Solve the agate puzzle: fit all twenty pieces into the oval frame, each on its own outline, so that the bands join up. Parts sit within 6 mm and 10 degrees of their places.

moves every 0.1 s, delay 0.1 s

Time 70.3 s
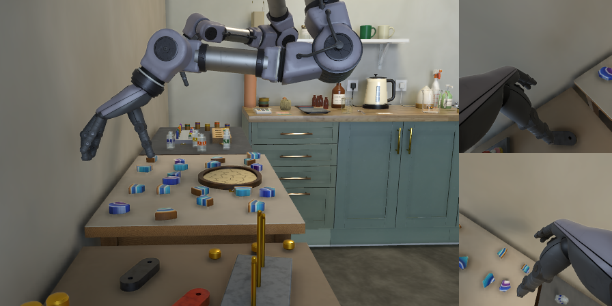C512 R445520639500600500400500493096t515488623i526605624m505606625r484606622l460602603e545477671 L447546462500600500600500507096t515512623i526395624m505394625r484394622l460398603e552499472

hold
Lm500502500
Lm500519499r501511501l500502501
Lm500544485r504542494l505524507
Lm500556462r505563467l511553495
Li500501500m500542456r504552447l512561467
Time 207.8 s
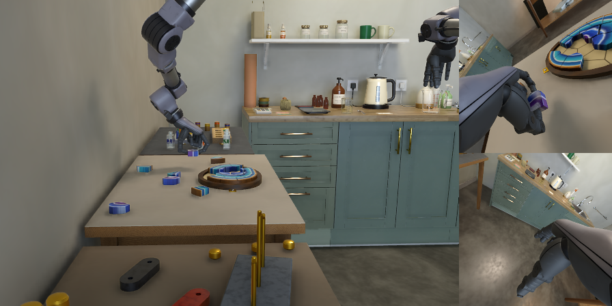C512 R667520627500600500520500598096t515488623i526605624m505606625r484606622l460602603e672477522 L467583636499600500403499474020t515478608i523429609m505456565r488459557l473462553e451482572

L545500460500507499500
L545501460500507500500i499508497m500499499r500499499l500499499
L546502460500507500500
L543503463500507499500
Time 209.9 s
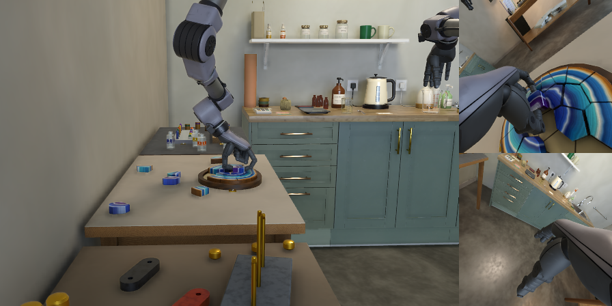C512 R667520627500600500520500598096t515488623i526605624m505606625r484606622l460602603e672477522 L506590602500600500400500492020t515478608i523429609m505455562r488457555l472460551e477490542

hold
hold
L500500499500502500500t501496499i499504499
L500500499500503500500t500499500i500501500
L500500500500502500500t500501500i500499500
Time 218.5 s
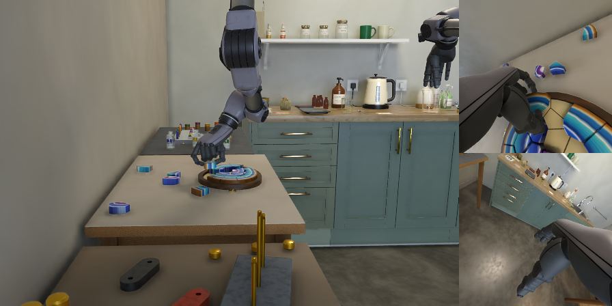C512 R667520627500600500520500598096t515488623i526605624m505606625r484606622l460602603e672477522 L482585592500600501576500564020t515478609i523430610m505456564r488458556l472461551e506495539

L500507496499490499500
L500503498499496499500
hold
hold
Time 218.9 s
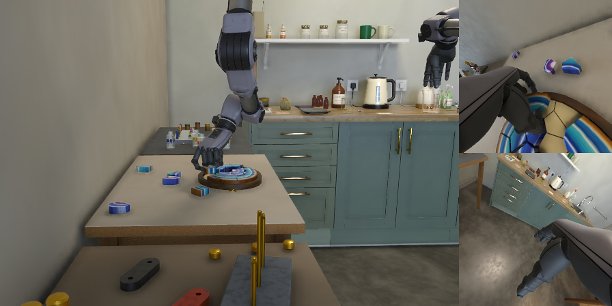C512 R667520627500600500520500598096t515488623i526605624m505606625r484606622l460602603e672477522 L482587590500600500567500574020t515478609i523430610m505456564r488458556l472461551e504496541

hold
hold
L500501500
L500502501
L500503502500499500500
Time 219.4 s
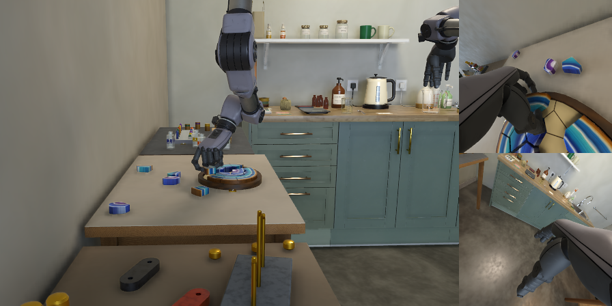C512 R667520627500600500520500598096t515488623i526605624m505606625r484606622l460602603e672477522 L482587590500600500567500574020t515478609i523430610m505456564r488458556l472461551e504496541

L500504501
L500505500
L500505500
L500505500
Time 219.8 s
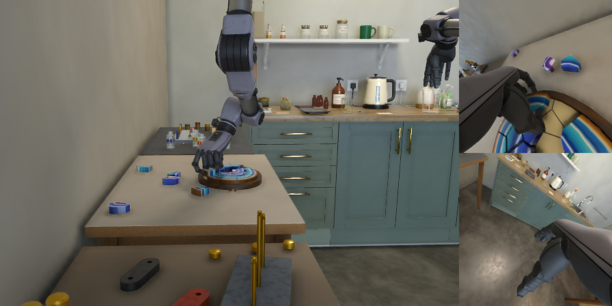C512 R667520627500600500520500598096t515488623i526605624m505606625r484606622l460602603e672477522 L482589590500600500566500575020t515478609i523430610m505456564r488458556l472461551e504497542

L500505500
L500505500
L500505500
L499504500
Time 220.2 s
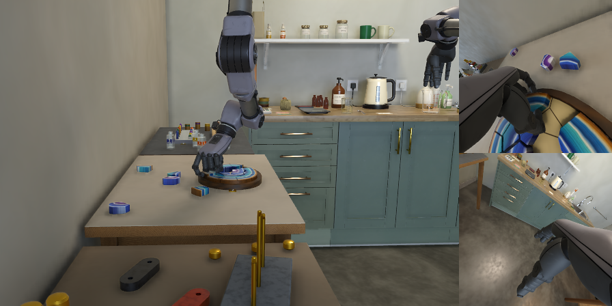C512 R667520627500600500520500598096t515488623i526605624m505606625r484606622l460602603e672477522 L482592590500600500566500575020t515478609i523430610m505456564r488458556l472461551e504498544

hold
L500500500
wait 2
L500501500t502494498i500505498r500499500l500499500
L500502500t500499500i500501500r500499500l500499500
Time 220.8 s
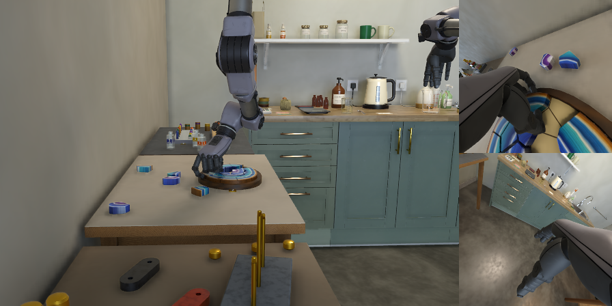C512 R667520627500600500520500598096t515488623i526605624m505606625r484606622l460602603e672477522 L482593590500600500566500575020t515478609i523430610m505456564r488458556l472461551e504498544

Lt500501500i500499500r500501500l500501500
Lr500501500l500501500
Lt500501500i500498501
Lt500501500i500498501
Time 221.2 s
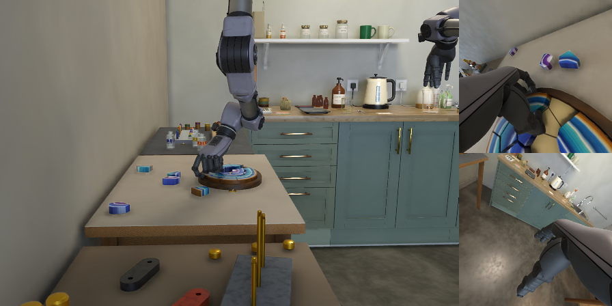C512 R667520627500600500520500598096t515488623i526605624m505606625r484606622l460602603e672477522 L482593590500600500566500575022t515479609i523430609m505456564r488458556l473461551e505498544

L500500500t500504501i500495501
L500498500t500505500i500494501
L500494500t500503500i500494501
L498489499500501500500t500499499i500498500m500500502r500500502l500500502
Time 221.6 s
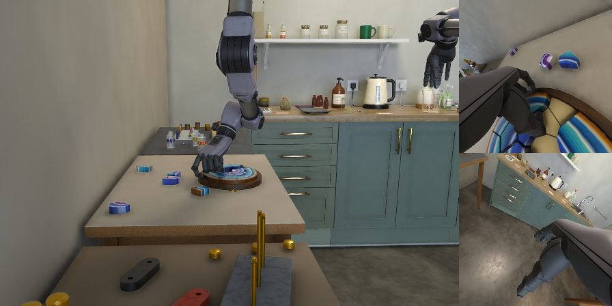C512 R667520627500600500520500598096t515488623i526605624m505606625r484606622l460602603e672477522 L482592590500600500566500575027t515483609i523426610m505456564r488458556l473461551e504498544

L491486497500508500500t501500500i500498500m500501506r500501505l500501504
L483484494500514500500m500500506r500502507l500502505
L480488493500516500500t501501500i500499500m500500506r500502506l500501505
L483493494501515500500m500500505r500501505l500500504
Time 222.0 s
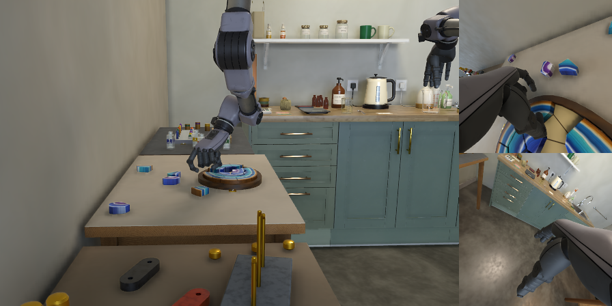C512 R667520627500600500520500598096t515488623i526605624m505606625r484606622l460602603e672477522 L479587589500600500574500567029t515484609i524423610m505457568r489459561l473462555e502495538

L490497496501509500500r500500503l500500503
hold
Lm500500501
Lm500500501
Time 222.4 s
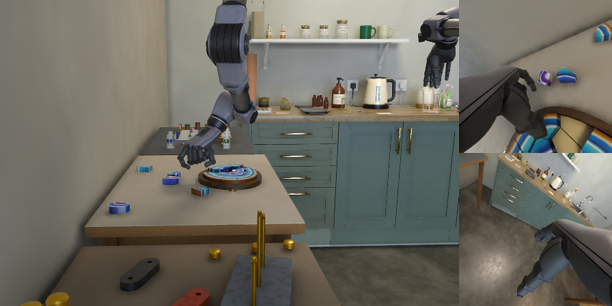C512 R667520627500600500520500598096t515488623i526605624m505606625r484606622l460602603e672477522 L474585587500600500583499556029t516484609i524422610m505457573r489460566l473463559e499491534

B500499501
B498497510
B495493527
B492489544
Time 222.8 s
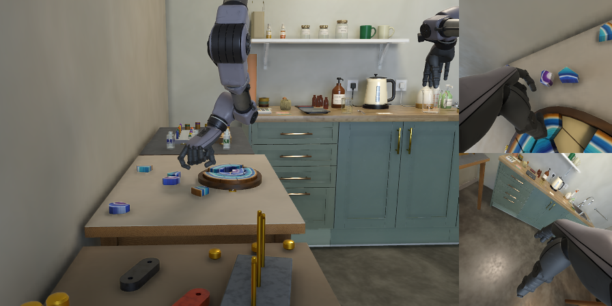C512 R667520629500600500517500598096t515488623i526605624m505606625r484606622l460602603e673477523 L474585585500600500582500558029t516484609i524422610m505457574r489460566l473463559e500491533

B491485555
B490484560
B491485556
B493488545
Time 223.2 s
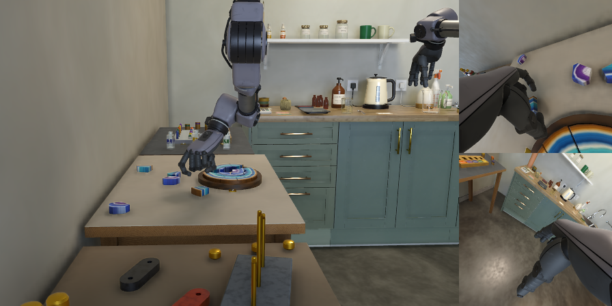C512 R660520640500600500501500600096t515488623i526605624m505606625r484606622l460602603e682477535 L477585565500600500571499571029t516484609i524422610m505457574r489460566l473463559e510491519

B495493528
hold
hold
hold
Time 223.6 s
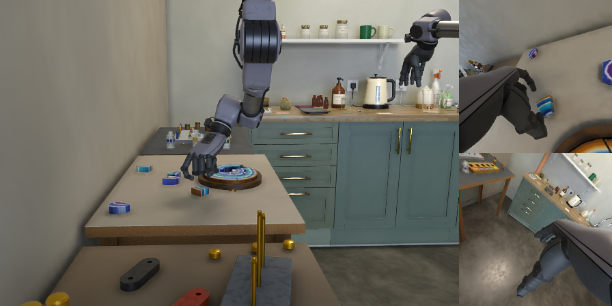C512 R656520644500600500494500600096t515488623i526605624m505606625r484606622l460602603e687477544 L479585556500600501566500575029t516484609i524422610m505457574r489460566l473463559e517491511

hold
L500500500
hold
hold
L500506499
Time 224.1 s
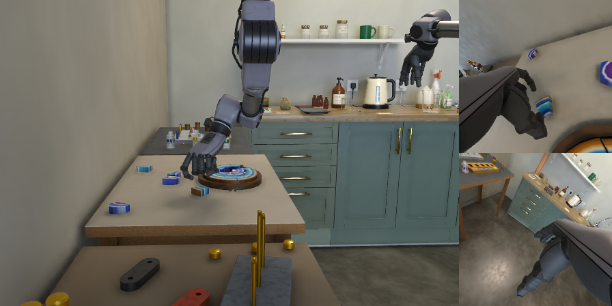C512 R656520644500600500494500600096t515488623i526605624m505606625r484606622l460602603e687477543 L479585557500600500566500575029t516484609i524422610m505457574r489460566l473463559e516491512

L499513498
L500517498
L500518499
L500515500
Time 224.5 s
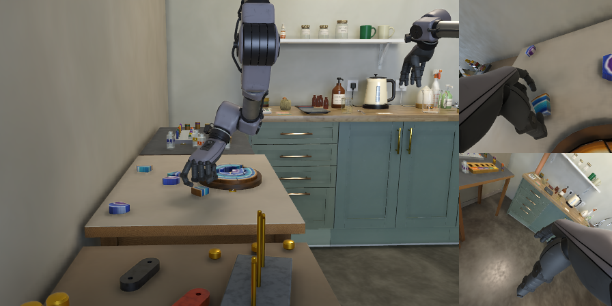C512 R656520644500600500494500600096t515488623i526605624m505606625r484606622l460602603e687477543 L479591556500600500566500575029t516484609i524422610m505457574r489460566l473463559e516493513

L500511500t500499500i500502500
L500506500t500496500i500505500
L500503499
Lt500495500i500505500
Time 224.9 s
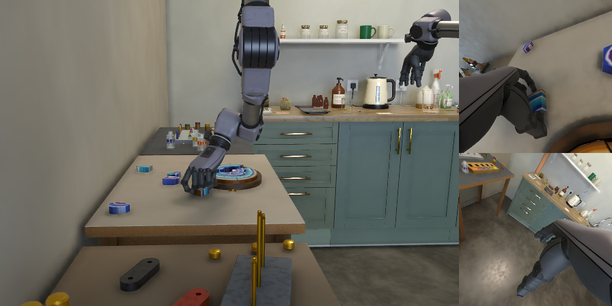C512 R656520644500600500494500600096t515488623i526605624m505606625r484606622l460602603e687477543 L479595556500600500566500575026t516482609i523426610m505457574r489460566l473463559e516494516

L500500500t500495500i500505500
Lt500499499i500502499
Lt501496499i500505498m500500497r500499498l500499498
L500499500t501493497i500508496r500500497l500500497
L500498500t501492498m500500497
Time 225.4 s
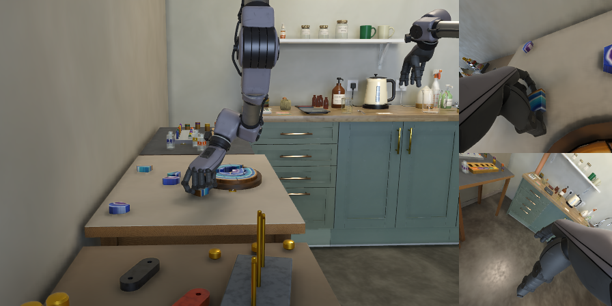C512 R656520644500600500494500600096t515488623i526605624m505606625r484606622l460602603e687477543 L479595556500600500566500575022t516480608i523428609m505456572r489460564l473462557e516494516

L500493500t500491498i499509497m500500497r500500497l500500498
L500487500500501500500t501491498m500500497r500500497l500500498
L502480504500506500500m500500497l500500498
L504478509500513500500m500500497r500500497l500500498
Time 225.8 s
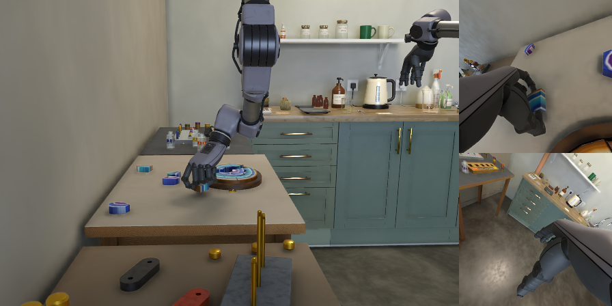C512 R656520644500600500494500600096t515488623i526605624m505606625r484606622l460602603e687477543 L479591556500600500567500574021t515479608i523429609m505456569r489460561l473462555e516493514

L508481515500522500500
L510486519500530500500m500500497r500499497l500499498
L512492522500535500500
L512497524501537500500m500500497l500499498
